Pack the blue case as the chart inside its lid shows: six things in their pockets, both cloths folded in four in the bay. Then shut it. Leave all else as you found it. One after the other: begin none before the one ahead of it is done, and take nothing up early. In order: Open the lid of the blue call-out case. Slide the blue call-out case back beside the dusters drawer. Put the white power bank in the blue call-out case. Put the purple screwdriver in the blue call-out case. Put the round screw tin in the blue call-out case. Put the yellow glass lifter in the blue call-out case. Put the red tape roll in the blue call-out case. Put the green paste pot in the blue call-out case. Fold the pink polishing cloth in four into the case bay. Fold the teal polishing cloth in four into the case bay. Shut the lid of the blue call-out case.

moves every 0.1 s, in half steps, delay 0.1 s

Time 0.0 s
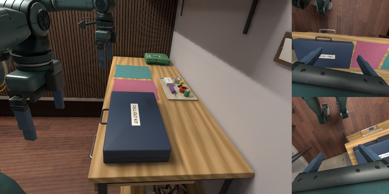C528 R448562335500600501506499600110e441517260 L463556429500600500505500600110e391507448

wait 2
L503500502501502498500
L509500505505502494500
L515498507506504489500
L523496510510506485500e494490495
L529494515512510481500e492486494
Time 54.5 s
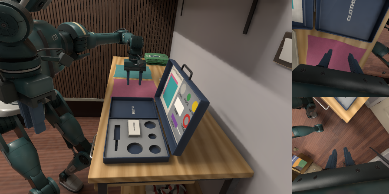C528 R445563329500600500587500451022e376528306 L494595472500600500401500490050e463547542

L571496569
L586496555
L602498545
L614498536
L623498531e553502458
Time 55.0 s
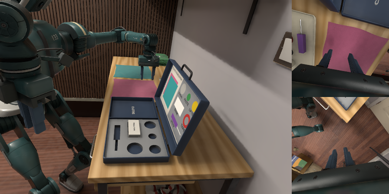C528 R445563329500600500587500451022e376528306 L515594488499600500401499490050e465547541

L623500528e558502449
L617504523e559500445
L602512522501502498500
L585520518
L559520513
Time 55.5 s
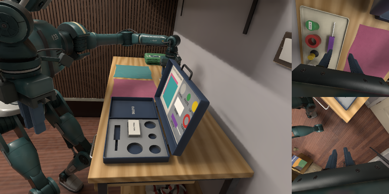C528 R445563329500600500587500451022e376528306 L544595495499600500400499491050e479548527

L529512505
hold
hold
hold
L502518501500498500487
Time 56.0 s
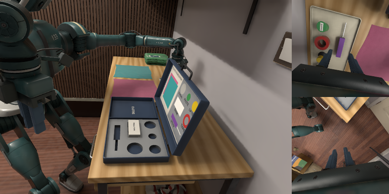C528 R445563329500600500587500451022e376528306 L550597496500600501400500491050e480548524

L502534501
L502544501
L500542500
L500542500
L500540500
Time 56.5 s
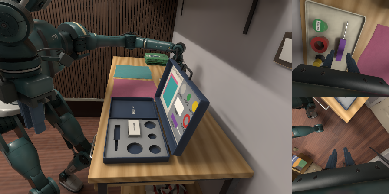C528 R445563329500600500587500451022e376528306 L550606497500600501401500490037e480551524

L500526500
hold
hold
L500500500500500500463
hold
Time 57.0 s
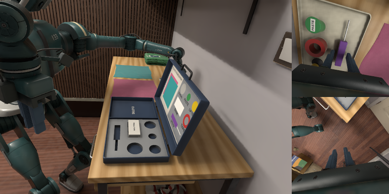C528 R445563329500600500587500451022e376528306 L550611497500600501401500490037e480552524

hold
hold
hold
hold
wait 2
L500462500
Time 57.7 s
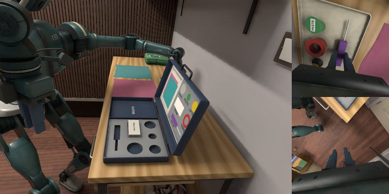C528 R445563329500600500587500451022e376528306 L550611497500600501401500490020e480552524

L496426499
L474420495
L446444488
L412468479500500500500
L386484474
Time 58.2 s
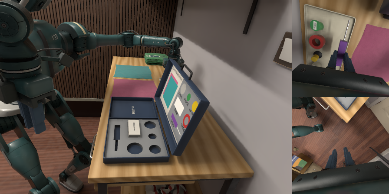C528 R445563329500600500587500451022e376528306 L540596494501600501401501490020e475548532

L371494470
L368496467
L376498461
L383498454
L394498444
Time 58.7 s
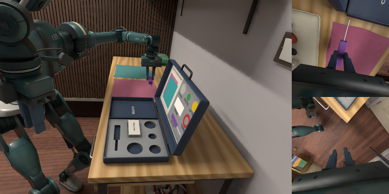C528 R445563329500600500587500451022e376528306 L508594485501600501401501490020e461546543

L406498436
L421500422
L433502411
L447502402e570504440
L459502391e582502419
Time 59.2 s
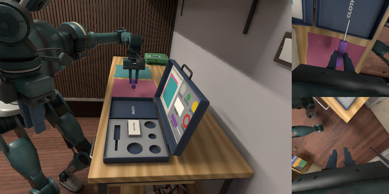C528 R445563329500600500587500451022e376528306 L488594464500600501401500490020e470547536

L473500379499500502500e586500400
L482502374
L487502368
L489502369
L490502367
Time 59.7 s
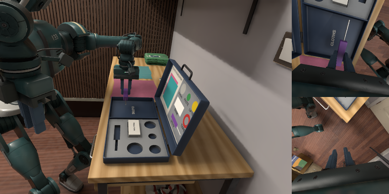C528 R445563329500600500587500451022e376528306 L484594434500600501401500490020e488548512

L490502367
L491502366
L492504369497500500500
L494514388
L498526409
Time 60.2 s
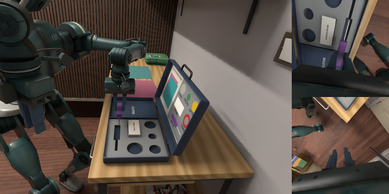C528 R445563329500600500587500451022e376528306 L481596398500600501401500490020e494549471

L502540433
L504548452
L504536475
hold
hold
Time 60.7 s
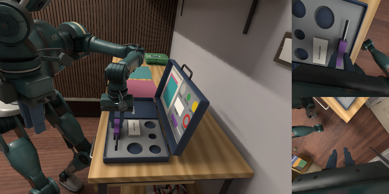C528 R445563329500600500587500451022e376528306 L481604387500600500401500490020e492553461

hold
hold
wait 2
L503504500
L504510501
L504516501
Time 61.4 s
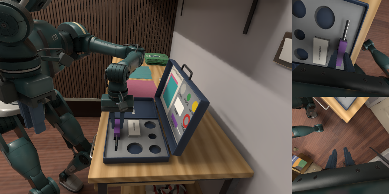C528 R445563329500600500587500451022e376528306 L482605387500600500401500490020e492553461

L503518500
L500522500
L500526500
L502520501
hold
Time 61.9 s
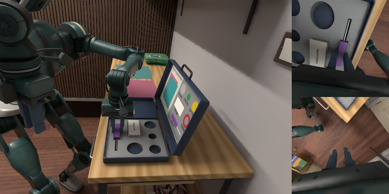C528 R445563329500600500587500451022e376528306 L482610387500600500401500490020e492556461

hold
L503504500500500500510
L503504500500500500507
hold
hold
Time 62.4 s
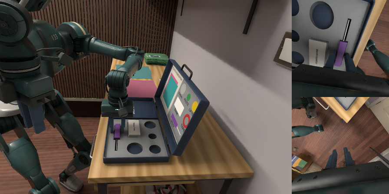C528 R445563329500600500587500451022e376528306 L482610387500600500401500490029e492556461

L503486502
L502456507
L500436526500504500540
L500440561503508500540
L503460596504514498540
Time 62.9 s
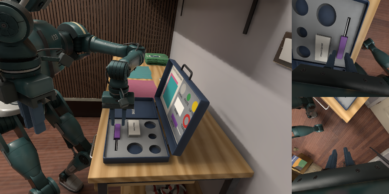C528 R445563329500600500587500451022e376528306 L482600393500600501400500492037e493551467

L506480619504518498538
L506492635504520498500e501490625
L507496640507522498500e491490631
L506496637507522498500e478490631
L506498637508522499500
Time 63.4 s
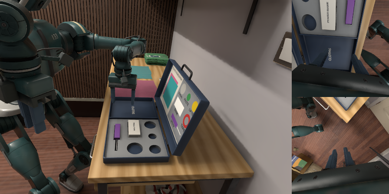C528 R445563329500600500587500451022e376529306 L483597427503600505401503510075e492549499

L506494637507522498500
L505498642507522498500
L508496639507522498500
L511496638507522498500
L516496632507520498500
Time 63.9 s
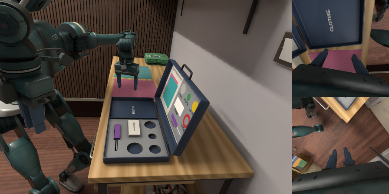C528 R445563329500600500587500451022e376528306 L485595459506600508404504528075e479547526

L525496627508520496500
L540496618508522496500
L551496606507522498500
L564496599507524498500
L578494592508524496500
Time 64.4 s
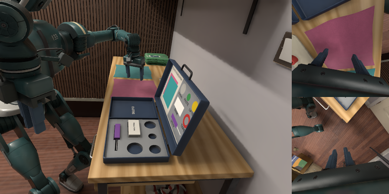C528 R445563329500600500587500451022e376528306 L496594493510599511413503548075e450545550

L592494580508524496500e493502505
L604496572508526496500e515506494
L613498564507526498500e532506485
L622498558508526496500
L628496555507526495500
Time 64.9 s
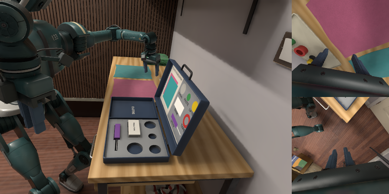C528 R445563329500600500587500451022e376528306 L523593512515598514426502567075e454546548

L629496553507526495500
L624498552507524495500
L618504547507522495500
L606510537505516497500
L590520525
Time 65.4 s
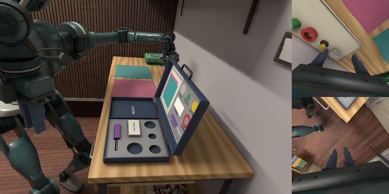C528 R445563329500600500587500451022e376528306 L553594525520597515440500580075e470547536

L561520513
L530512504
hold
hold
hold
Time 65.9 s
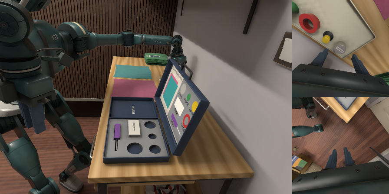C528 R445563329500600500587500451022e376528306 L561596527521596516441500581075e476548530

hold
L506516502500502500489e501496498
L511532506
L513540506500500500500
L511544506
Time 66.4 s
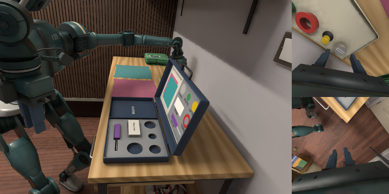C528 R445563329500600500587500451022e376528306 L563602528521596516441500581064e477549529

L511542506
L509540507
L505524504
L502508501
hold
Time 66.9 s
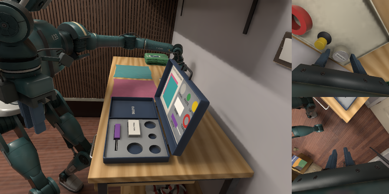C528 R445563329500600500587500451022e376528306 L565609529521596516441500581064e479551527

L500500500500500500460
L500500500500500500460
L500500500500500500460
L500500500500500500460
L500500500500500500490
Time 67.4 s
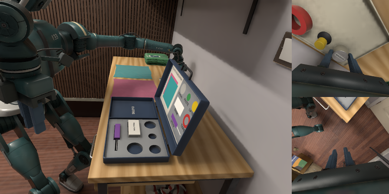C528 R445563329500600500587500451022e376528306 L565609529521596516441500581046e479551527

L500500500500500500490
L500500500500500500490
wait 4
L500462500
L497428498
L477422490500504500500
L454444481500510500500
L425468469500518500500
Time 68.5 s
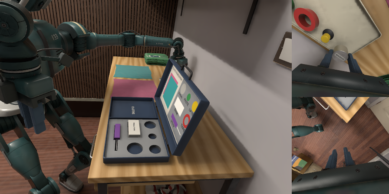C528 R445563329500600500587500451022e376528306 L562597528522596515443500582046e474547532

L401486458500522500500
L384494450500524500500
L380496446499526502500
L380498446500526503500
L380498446500526503500
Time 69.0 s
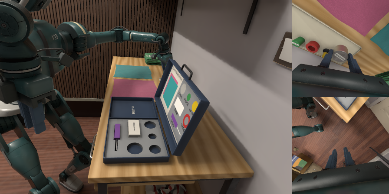C528 R445563329500600500587500451022e376528306 L535593516525596511461500592046e454545548

L380498446499526502500e433498534
L381498444499528502500e436502526
L392500440499528502500e454504517
L404500434500526503500
L421500425500526503500
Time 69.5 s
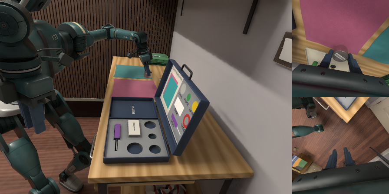C528 R445563329500600500587500451022e376528306 L506593501527596505484500599046e440545554

L435502418499526502500
L454502410499526502500
L470502402499528502500
L488502396499526502500
L501502389499526502500
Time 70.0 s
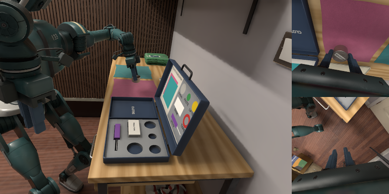C528 R445563329500600500587500451022e376528306 L493593478527596498508499600046e455545548

L517502381499526502500
L528502377499526502500
L532502375500526500500e599504397
L533502374498526499500
L535500372498526499500
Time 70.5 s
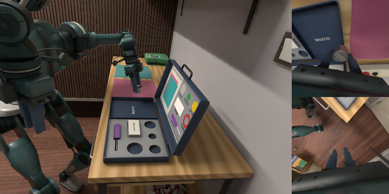C528 R445563329500600500587500451022e376528306 L499593447525597493531499595046e482547522

L535502372498526499500
L535502375498526499500
L533504381498526499500
L533512396498520499500
L533524416498514499500
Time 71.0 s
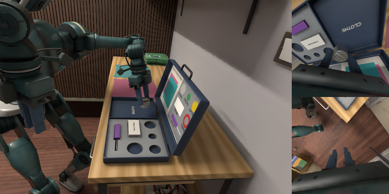C528 R445563329500600500587500451022e376528306 L508594414522597487552499585046e493549494

L533538442
L529546459
L522534479
hold
hold
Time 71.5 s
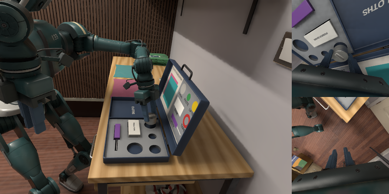C528 R445563329500600500587500451022e376528306 L514603402522596486556500583046e494553485

hold
hold
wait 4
L498504499
L495510496
L495514496
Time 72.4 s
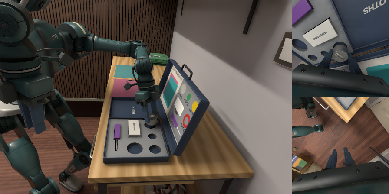C528 R445563329500600500587500451022e376528306 L514603402522596485556500583046e494553485

L497518500
L499524502
L502526501
L500518500
L500506500
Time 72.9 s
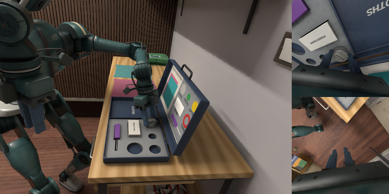C528 R445563329500600500587500451022e376528306 L514609402522596485556500583046e494555485

hold
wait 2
L500500500500500500510
L500500500500500500508
hold
hold
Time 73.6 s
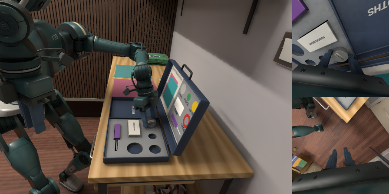C528 R445563329500600500587500451022e376528306 L514609402522596485556500583055e494555485

L499496502
L489472504
L477446513
L464442530500496500500
L455456554502492501500
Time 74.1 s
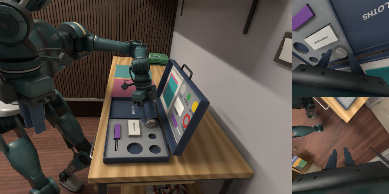C528 R445563329500600500587500451022e376528306 L509600405523596485555500584054e494552488

L458474589500486500500
L467488616500480500500e476484608
L472494633502476501500
L472496633502476501500
L472496633502476501500
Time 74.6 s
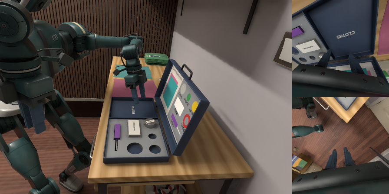C528 R445563329500600500587500451022e376528306 L500596434525596489540500592054e486548515

L473496631502476501500
L476496631502476501500
L480496629502476501500
L490496619502476501500
L503496612500476500500
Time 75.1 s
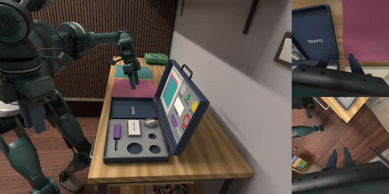C528 R445563329500600500587500451022e376528306 L494595464526596494521500598054e468547538

L522496601500476500500
L538496597502476501500
L557496583502476501500
L571496574500476500500
L589496562500476500500
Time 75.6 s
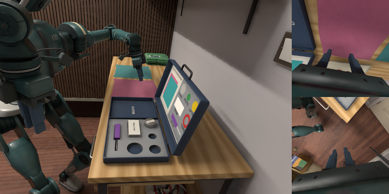C528 R445563329500600500587500451022e376528306 L505594490526597500498500600054e447545551

L602496555500476500500
L615496548501476498500
L622496543501476498500
L627496539501478498500
L626496538500478500500
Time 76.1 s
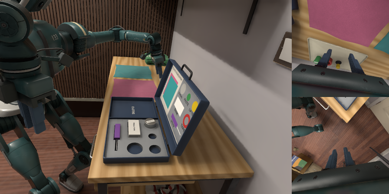C528 R445563329500600500587500451022e376528306 L535593503525597506476500597054e461546544

Re500498500 L618500534500478500500e570502443
L608506531501482498500
L593512525502490497500
L575522518
L544516509
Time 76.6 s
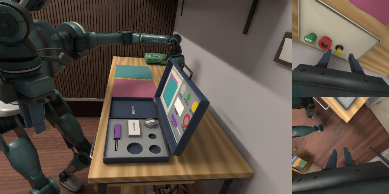C528 R445563329500600500587500451022e376528306 L561595512524597510464500593054e477547529

hold
hold
hold
hold
L507516501500500500486
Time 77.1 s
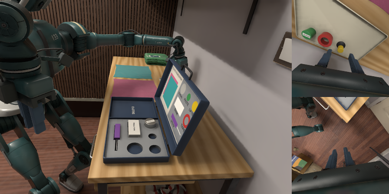C528 R445563329500600500587500451022e376528306 L563596512525596510464499593054e478548528

L513532503
L513542503
L512542504
L510542503
L510538503
